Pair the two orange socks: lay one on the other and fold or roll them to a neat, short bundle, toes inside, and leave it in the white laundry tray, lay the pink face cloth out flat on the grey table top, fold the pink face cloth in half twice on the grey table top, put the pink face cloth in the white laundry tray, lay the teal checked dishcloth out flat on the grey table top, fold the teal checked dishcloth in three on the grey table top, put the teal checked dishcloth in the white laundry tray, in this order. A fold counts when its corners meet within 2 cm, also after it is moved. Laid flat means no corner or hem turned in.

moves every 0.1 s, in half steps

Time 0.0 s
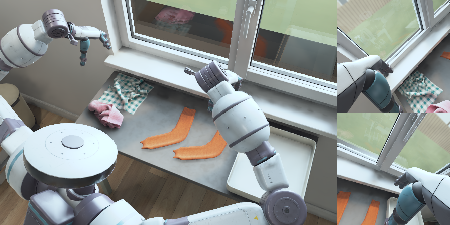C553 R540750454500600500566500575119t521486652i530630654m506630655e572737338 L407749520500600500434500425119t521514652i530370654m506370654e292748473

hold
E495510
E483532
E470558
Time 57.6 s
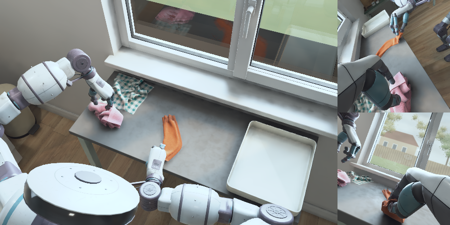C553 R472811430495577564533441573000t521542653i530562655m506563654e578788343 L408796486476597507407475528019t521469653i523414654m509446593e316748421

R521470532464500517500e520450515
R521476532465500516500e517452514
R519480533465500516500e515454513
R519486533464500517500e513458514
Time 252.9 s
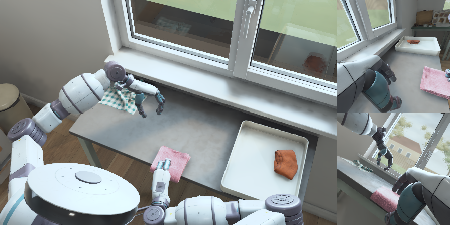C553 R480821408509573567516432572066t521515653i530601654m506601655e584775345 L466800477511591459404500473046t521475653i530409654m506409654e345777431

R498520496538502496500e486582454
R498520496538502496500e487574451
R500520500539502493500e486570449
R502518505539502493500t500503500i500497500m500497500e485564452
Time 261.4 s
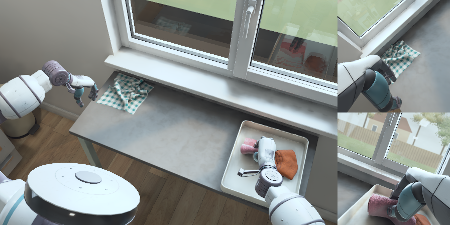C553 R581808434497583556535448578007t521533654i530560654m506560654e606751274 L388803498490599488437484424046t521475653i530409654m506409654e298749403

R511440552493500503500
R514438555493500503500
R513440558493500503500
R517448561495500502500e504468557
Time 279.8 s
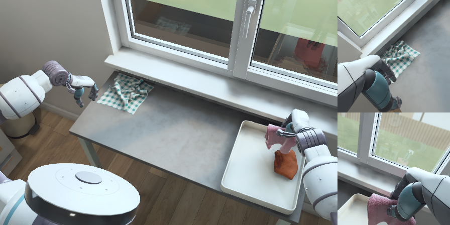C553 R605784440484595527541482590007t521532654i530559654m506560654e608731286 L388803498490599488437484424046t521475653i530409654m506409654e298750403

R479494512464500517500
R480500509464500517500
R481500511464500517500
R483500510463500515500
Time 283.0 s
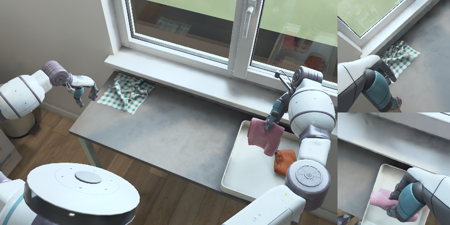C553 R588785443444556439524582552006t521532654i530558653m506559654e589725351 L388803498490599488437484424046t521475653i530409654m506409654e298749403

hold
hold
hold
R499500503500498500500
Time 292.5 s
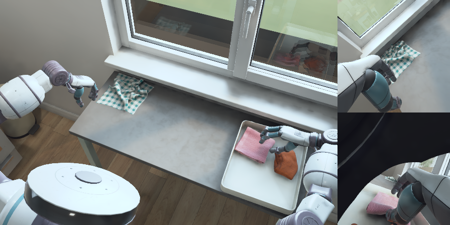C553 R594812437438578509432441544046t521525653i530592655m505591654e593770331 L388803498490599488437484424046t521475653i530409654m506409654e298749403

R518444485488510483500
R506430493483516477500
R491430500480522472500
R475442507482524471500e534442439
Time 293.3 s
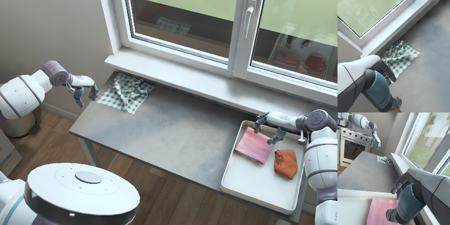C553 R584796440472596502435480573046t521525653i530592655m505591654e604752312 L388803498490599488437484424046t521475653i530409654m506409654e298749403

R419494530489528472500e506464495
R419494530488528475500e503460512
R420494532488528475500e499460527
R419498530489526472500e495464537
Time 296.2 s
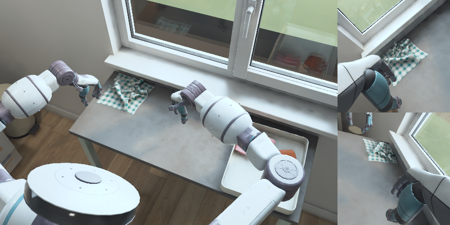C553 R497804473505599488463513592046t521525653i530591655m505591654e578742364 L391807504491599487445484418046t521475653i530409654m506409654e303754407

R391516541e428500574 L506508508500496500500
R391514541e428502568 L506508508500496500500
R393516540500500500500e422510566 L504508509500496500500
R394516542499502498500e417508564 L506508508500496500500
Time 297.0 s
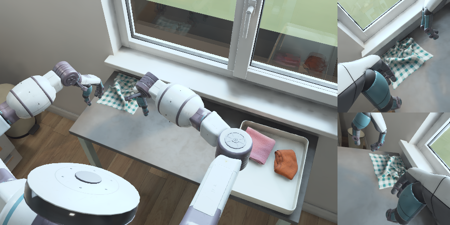C553 R452810490505599485465516592046t521525653i530591655m505591654e544744392 L393811508492599487449485416046t521475653i530409654m506409654e306757410

R408524535e411512541 L505512506500498500500
R434532528502500499500 L505524511500494500500
R459540516 L507540510500494500500
R484546507 L506550508
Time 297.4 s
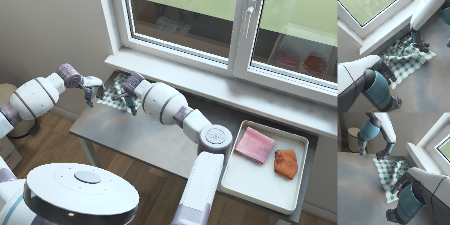C553 R440817495506599485465516592046t521525653i530591655m505591654e529748398 L394817509492599486451484414046t521475653i530409654m506409654e308759411

R495544502 L504544505
R500530500 L500528500
R502512499500500500500
hold
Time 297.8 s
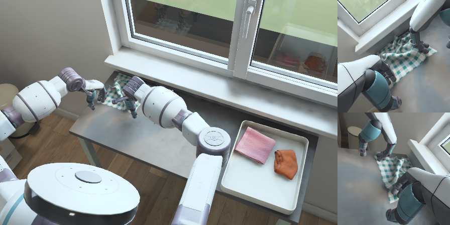C553 R440822495506599485465516592046t521525653i530591655m505591654e528751398 L394822510492599487451484414046t521475653i530409654m506409654e308762411

hold
hold
hold
L501500502
R502500499 L503500501
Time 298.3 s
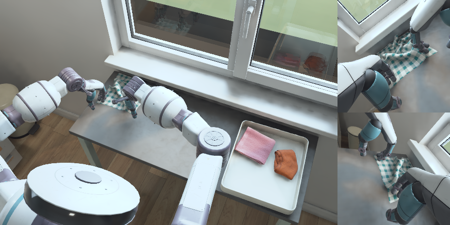C553 R440822495506599486465516593046t521525653i530591655m505591654e528751398 L394822510492599487451485414046t521475653i530409654m506409654e308762411

hold
hold
hold
R500502500
R500506500 L498504501
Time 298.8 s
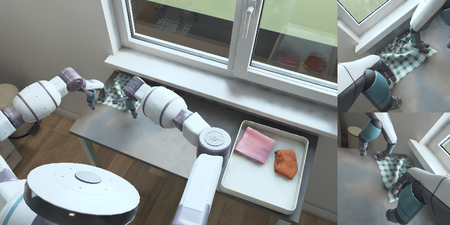C553 R440822495506599486465515593046t521525653i530591655m505591654e528751398 L395822510492599487451485414046t521475653i530409654m506409654e308762411

R500508500 L500508500
R499510498 L499512498
R501510497 L499510498
R501512497 L498512496
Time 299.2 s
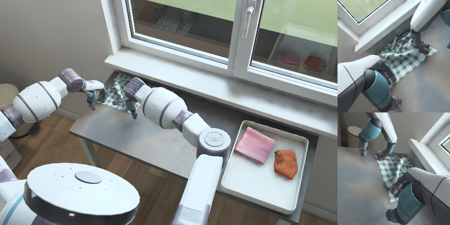C553 R440823495505599486465515593046t521525653i530591655m505591654e528752397 L395823510493599487451485414046t521475653i530409654m506409654e308762410

L499512498
Lm500499501
hold
Li500499501
hold
R501512497 L498512496m499498501
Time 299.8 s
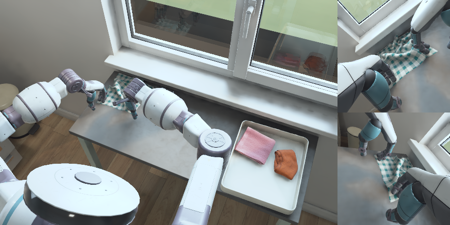C553 R440823495505599487465514593046t521525653i530591654m505591654e529753397 L395823510493599488451486414046t521475653i530409655m506409654e308762410

R503514483 L495514485
R504514465 L491514471
R506512445 L488512455
R507510433i500499501 L486512445
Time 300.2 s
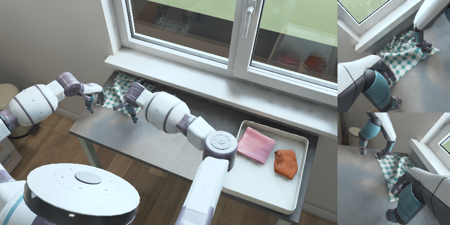C553 R441823487505599487465514593046t521525653i530592654m505591654e534753395 L393822504493599489451487414048t521475653i530407655m505408655e305760407

R506510427 L484510441i500502500
R508508426 L483508439m501500500
R508508426i500499500 L483508439i500503499
R508508426 L483508439
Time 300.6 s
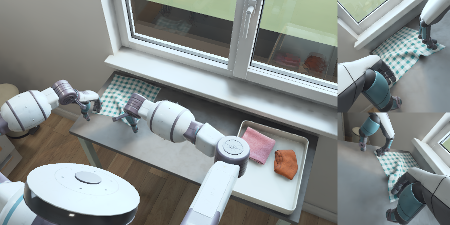C553 R442823473505599487465513593046t521525653i530591655m505591654e543754390 L390823492493599488451486414047t521476653i529409655m506408655e297753401

R505506425 L483506439m500501499
R506504427 L485504439i501501500
R506502427 L486504440i501500500
R507502429 L485504443
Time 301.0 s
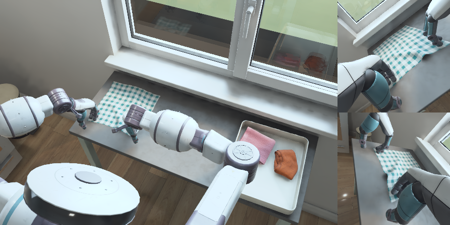C553 R444823458505599487465514593046t521525653i530591655m505591654e551756386 L387823480492599488452486414046t521476653i530410654m506409654e291745394

R507502438 L487504451i500499501m500499501
R504502452 L489504461
R503502472i500500499 L494504476
hold
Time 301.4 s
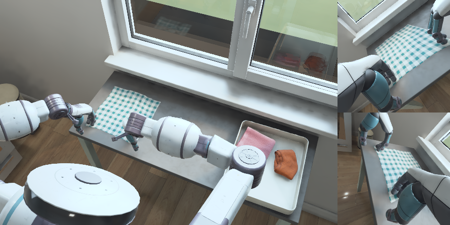C553 R445823450505599486465515593045t521525653i530591654m505591654e556757382 L386823474493599488451486414047t521476653i530408655m506408655e288739390

Lm500501500
hold
R500496500 L497502499
R500482500i500501501 L497486499i499501499
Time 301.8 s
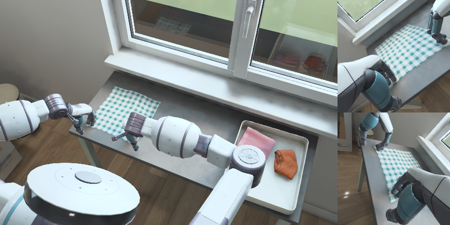C553 R445823450505599486465515593045t521525653i530591654m505591654e556756382 L386823474493599487451485414046t521476653i530409655m506409655e288738390

R500466500498502501500 L497466499
R510452493497506508500e520478491 L493450503498504501500
R523450483496510515500e539484475 L483448506498508501500i500499500
R539460474495516522500 L473458508498510501500
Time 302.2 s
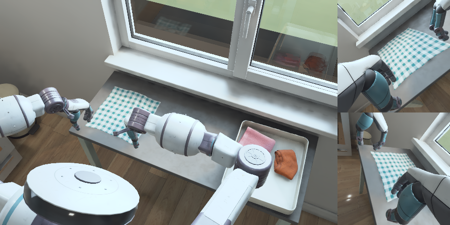C553 R447813448498599484469515594046t521525653i530591655m505591654e560753380 L383813474492599487448484416046t521476653i529409654m506409655e287735388

R546474470493520527500 L467472510498512501500
R549486467492520530500 L466484511498514501500
R547490468492520530500 L465490509498514501500
R543494469492520530500e559528427 L465490509498512501500
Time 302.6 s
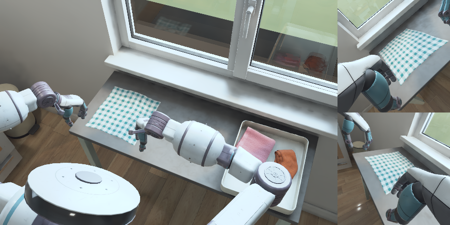C553 R456810441475595481480514597046t521525653i530591655m505591654e573759367 L376810476490599487441483421046t521476653i529409654m506409655e286730385

R539494474492518526500 L470492507500512500500
R525496482496510515500 L482494504
L492500501
hold
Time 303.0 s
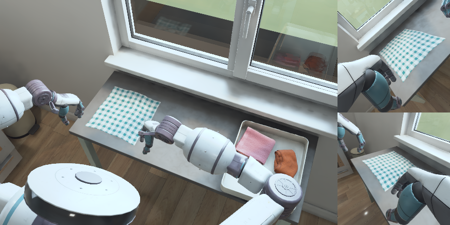C553 R460809438465592481485515598046t521525653i530591655m505591654e580762358 L373809477489599487438484424046t521476653i529409654m506409655e285728384

R499500503498500501500
hold
R500500500
hold
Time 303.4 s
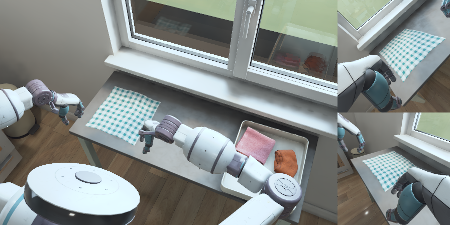C553 R459809438465591480485515598046t521525653i530591655m505591654e580762358 L373809477489599487438483424046t521476653i529409654m506409655e285728384

hold
L500500500
R497502499
hold
hold
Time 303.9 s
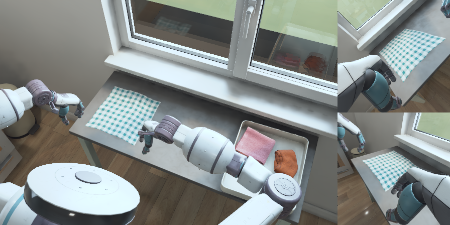C553 R459809438465591480485516598046t521525653i530591655m505591654e579762358 L373809477489599487438483424046t521476653i529409654m506409655e285728384

hold
R485502516502500490500 L514504502
R467504533503500479500 L528506505
R448506550504500470500 L544510509
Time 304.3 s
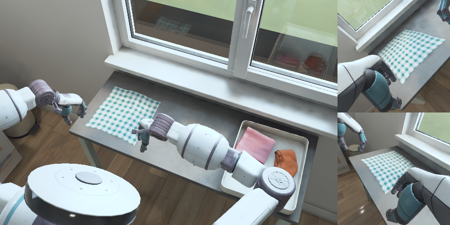C553 R455810442473594481486515598046t521525653i530591655m505591654e575761364 L377809477489599487438483424046t521476653i529409654m506409655e286730386

R440510560504500465500e410460601 L549512511
R437514559505500463500e397456602 L550516508
R442518555506500464500e399464588 L545520508502500499500
R457528541504500474500e420484561 L537530505
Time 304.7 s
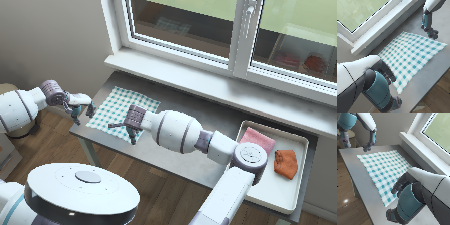C553 R444813454496599484490516598046t521525653i530591655m505591654e556753383 L386813479490599487438484424046t521476653i529409654m506409655e289740392

R473538528503500483500 L528538503
R490546511 L513544500
R497542503503500497500 L504542500
R500528500 L500528500
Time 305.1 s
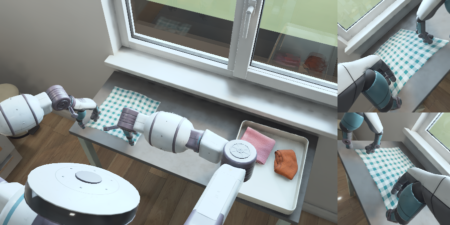C553 R442822456502599484491516598046t521525653i530591655m505591654e549755387 L389821480490599487438484424046t521476653i529409654m506409655e291745394

hold
hold
hold
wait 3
R502498499
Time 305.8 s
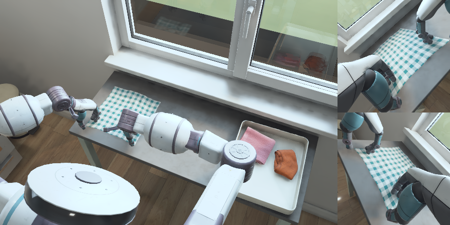C553 R442822456502599485491515598046t521525653i530591655m505591654e549756387 L389822480490599488438484424046t521476653i529409654m506409655e292746394

hold
hold
hold
R500502500
R500504500 L499504498
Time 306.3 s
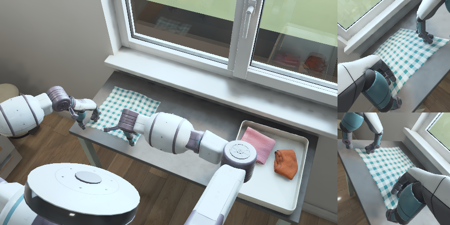C553 R442822456502599485491515598046t521525653i530591655m505591654e549756387 L389822480490599488438484424046t521476653i529409654m506409655e292746394

R500508500 L499508498
R499508498 L499510498
R499510498 L500510500
R499510498 L499510498m500499500
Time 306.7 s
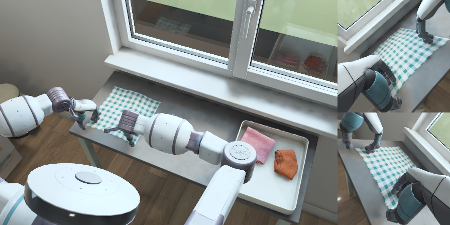C553 R442823456502599485491515598046t521525653i530591655m505591654e549757387 L389823480490599488438485423045t521476653i529410654m506410654e291746394

Li501499501
hold
R502510499
Lm500499500
hold
R500510496 L498510496
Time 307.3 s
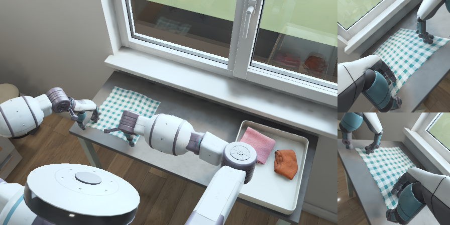C553 R442823456501599486491514599046t521525653i530591655m505591654e549757386 L389823480490599489438485423046t521476653i530410655m506409654e291746394

R497510484 L497510484i501498500
R494510468i501500500 L493510466
R491510447 L490510445
R490508434 L487508433
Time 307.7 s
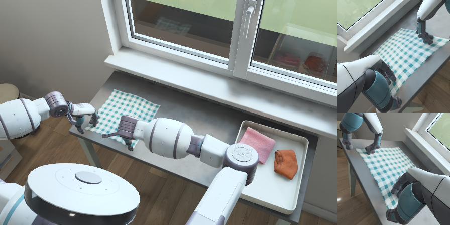C553 R441823449501599486491514599046t521525653i530591654m505591654e550758385 L388823472490599489438485423047t521476653i530408654m506408654e289741391

R489506428 L487506429496502502500
R488504431 L488504431i500500501
R491504441 L490504439m500500501
R492502453 L489504452
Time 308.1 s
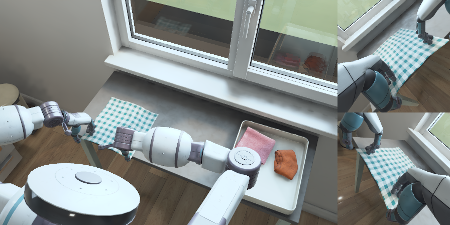C553 R439823436501599486491514599046t521525653i531591655m505591654e553761383 L385823460490599489437485424047t521476653i530408655m506408655e285730385

R497502473i499500500 L494504472i500501500m500501500
R498504490
hold
Li500501500
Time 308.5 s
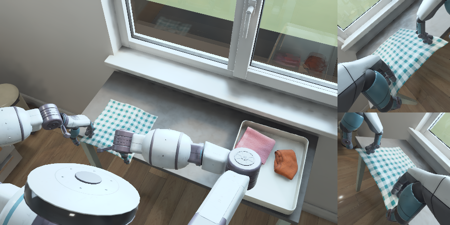C553 R439823434501599486491514599046t521525653i530591654m505591654e553762383 L385823457490599488437485424046t521476653i530409655m506409655e285727383

hold
hold
R500492500502500499500 L497494499501500497500
R501478497506502499500e503484503 L497480499505500496500
R498476496515504500500e504486500 L497478497513498490500
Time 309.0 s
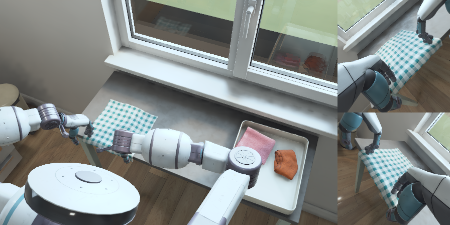C553 R439820434501599489492511599046t521525653i530591655m505591654e553760383 L385820458492599490437488423046t521476653i530409655m506409654e284724382

R496488491524506500500e503500497 L499486492519498483500
R492502488531508501500e499518494 L497498488522498477500
R492510486535508499500e498526495 L495506489526498475500
R492512488533508500500e494528496 L495510489524498476500
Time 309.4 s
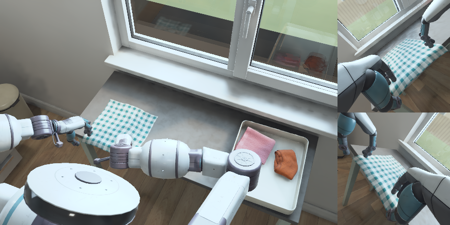C553 R437820432501599511497490599046t521525653i530591655m505591654e553763382 L385820456508599507438511422046t521476653i530409655m506409654e282715375

R493510490530506499500 L496510491521498479500
R494510492527506501500 L499508492518498481500
R495508494522506501500 L499508494517498484500
R496508495520506500500 L498508495514498487500e488528473
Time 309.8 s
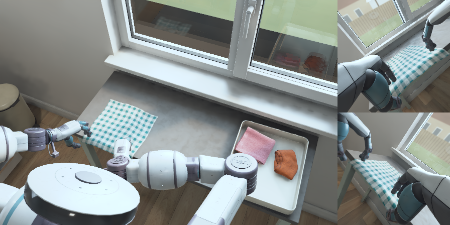C553 R436822432501596528501472596046t521525653i530591655m505591654e552768381 L385822455520596520442528424046t521476653i530409655m506409654e279718368

R498508496517504499500 L498506495513498490500e488524475
R496508495517504499500 L496508495512498488500
R498508495517504499500 L497506497514500487500
R496506495518504501500e488514503 L497506497512500488500e489540470
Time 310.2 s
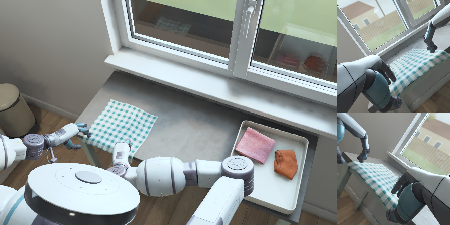C553 R436823431502592540504460592046t521525653i530591655m505591654e550772381 L385823455528592529445539426046t521476653i530409655m506409654e277725362

R497506497518504501500 L497506497513498490500
R497508497518504501500 L498508496513498490500e491540471
R499510498518504501500 L498508496514498487500e492546468
R499508498520504500500e497514499 L498508496514500487500e493548466
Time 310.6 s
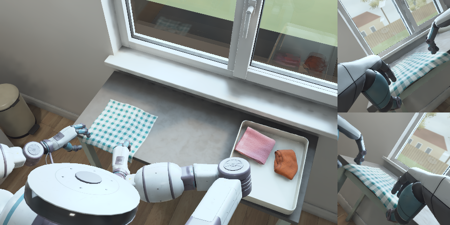C553 R435824431502586551507449586046t521525653i530591655m505591654e548775381 L384824455535586537450550430046t521476653i530409655m506409654e275733356

R498510496522506499500e484532494 L497508497516498486500e494552463
R497508497524506500500e483546486 L497508499517498484500e498550470
R497516497527508501500e482568475 L497516497520498480500e500542485
R498516501531508501500e483574468 L499516498523498478500e504522514
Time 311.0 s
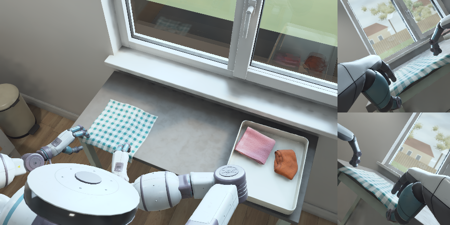C553 R435825431505576565511435575046t521525653i530591655m505591654e545784379 L384826455544576548458565436046t521476653i530409655m506409654e274743350

R498520501535508499500e480580461 L504516498526498475500e511498552
R500522504537508499500t500502500i500498500m500498500e481578458 L504520500526498475500t500498500i500504500m500502500e520482592
R501522508538508500500t500505500i500495500m500495500e480574456 L505520506526498475500t500495500i500507500m500505500e534474627
R503522512538508500500e480570456 L508520512526498475500m500505500e548480645
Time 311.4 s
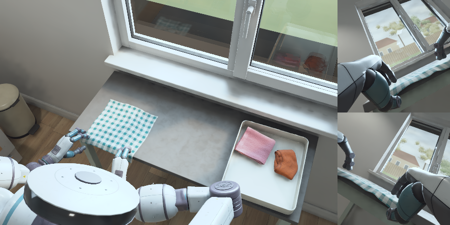C553 R435828433509557581515418556040t521528653i530588655m505588654e541799371 L385828456555557561472582450039t521473653i530414655m506412655e278740366

R506518519534508502500t500504500i500495500m500495500e483562457 L511518519524498476500t500496500i500507500m500505500
R508512523529506500500t500504500i500495500m500495500e486552460 L512512521520496480500t500496500i500507500m500505500
R507504515518504501500t500504500i500495500m500495500e494538468 L509504516513496490500t500496500i500507500m500505500
R502498504t500504500i500495500m500495500e499526474 L504500505t500496500i500507499m500505500
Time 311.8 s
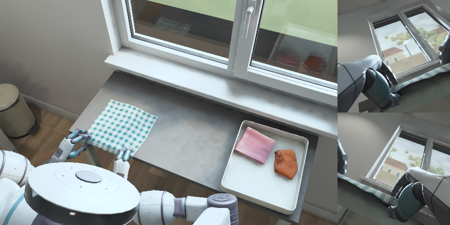C553 R436830437512543589518411541030t522532653i529582655m505582654e538810363 L387829459560543568482590460027t522468653i530422655m506418655e287740388

R499494498t500501500i500495500m500495500e501520478 L499496498t500496500i500507499m500505500
R499494498t500499500i500495500m500495500e502518479 Lt500496500i500506500m500505500
R499498498i500495500m500495500e502520479 L499498498t500495500i500504500m500505500
R499498498i500495500m500495500e502518479 L500496500t500495500i500505500m500505500
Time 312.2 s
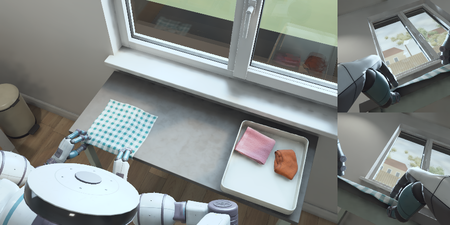C553 R436828436512543589518411541024t522532653i529576655m505576655e538814359 L387828458559543568482590460016t522463653i530429655m506425655e287740388

R499496498i500495500m500495500e499518478 L499496498t500495500i500506500m500505500
R498496496i500495500m500495500e499518478 L499496498t500495500m500505500
Ri500495500m500494500e499518478 L499498498t500495500i500506500m500505500
R499498498i500494500m500494500e499518478 L499496498t500495500i500507499m500505500
